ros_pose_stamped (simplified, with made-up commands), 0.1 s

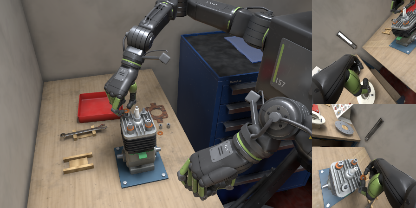R 497 -232 196, 0 0 -100, 85 53 0, 7, tips 18 31 107, 18 62 108, 6 45 65, -10 42 58, -22 42 52. L 435 135 233, 0 0 -100, -92 39 0, 18, tips 17 -23 106, 17 -70 108, 6 -44 74, -10 -40 66, -21 -39 60. Base. Camera 666 440 706, -31 -76 -57, -93 38 0
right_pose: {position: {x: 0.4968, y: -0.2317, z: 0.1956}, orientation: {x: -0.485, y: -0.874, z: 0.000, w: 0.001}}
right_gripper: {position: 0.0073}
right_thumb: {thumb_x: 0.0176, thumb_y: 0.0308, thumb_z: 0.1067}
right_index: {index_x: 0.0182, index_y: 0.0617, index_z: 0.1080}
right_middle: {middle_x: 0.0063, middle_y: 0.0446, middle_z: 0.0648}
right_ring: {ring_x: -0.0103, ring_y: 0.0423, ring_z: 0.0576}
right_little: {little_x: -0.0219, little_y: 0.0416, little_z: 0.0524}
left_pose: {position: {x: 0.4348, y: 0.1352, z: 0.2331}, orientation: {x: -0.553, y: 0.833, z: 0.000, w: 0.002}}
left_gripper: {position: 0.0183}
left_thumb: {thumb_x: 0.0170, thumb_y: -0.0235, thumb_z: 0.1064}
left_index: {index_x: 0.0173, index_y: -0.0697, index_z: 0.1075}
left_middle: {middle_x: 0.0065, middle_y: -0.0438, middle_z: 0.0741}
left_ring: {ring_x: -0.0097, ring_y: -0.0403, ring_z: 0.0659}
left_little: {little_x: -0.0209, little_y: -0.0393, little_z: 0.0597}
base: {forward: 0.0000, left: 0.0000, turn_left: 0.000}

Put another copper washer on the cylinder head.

right_pose: {position: {x: 0.4964, y: -0.2316, z: 0.1912}, orientation: {x: -0.485, y: -0.875, z: 0.000, w: 0.000}}
right_gripper: {position: 0.0000}
right_thumb: {thumb_x: 0.0176, thumb_y: 0.0341, thumb_z: 0.1051}
right_index: {index_x: 0.0189, index_y: 0.0574, index_z: 0.1062}
right_ring: {ring_x: -0.0106, ring_y: 0.0417, ring_z: 0.0574}
right_little: {little_x: -0.0214, little_y: 0.0408, little_z: 0.0527}
left_pose: {position: {x: 0.4346, y: 0.1352, z: 0.2332}, orientation: {x: -0.553, y: 0.833, z: 0.000, w: 0.002}}
left_gripper: {position: 0.0185}
left_thumb: {thumb_x: 0.0172, thumb_y: -0.0229, thumb_z: 0.1065}
left_index: {index_x: 0.0173, index_y: -0.0698, index_z: 0.1075}
left_middle: {middle_x: 0.0065, middle_y: -0.0439, middle_z: 0.0736}
left_little: {little_x: -0.0207, little_y: -0.0393, little_z: 0.0597}
base: {forward: 0.0000, left: -0.0001, turn_left: 0.000}
